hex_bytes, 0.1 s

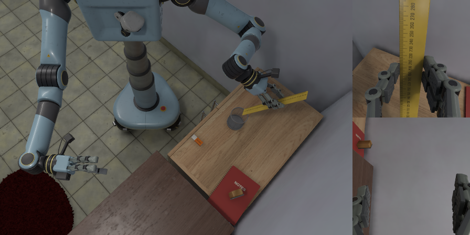R -234 809 156, 100 1 -8, 1 -100 0, 104. L 394 824 411, 81 48 -33, -38 0 -93, 34. Camera 1139, 1 92 38, 100 -1 0

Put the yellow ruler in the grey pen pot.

80080080080080080000D800800800800800800BA0
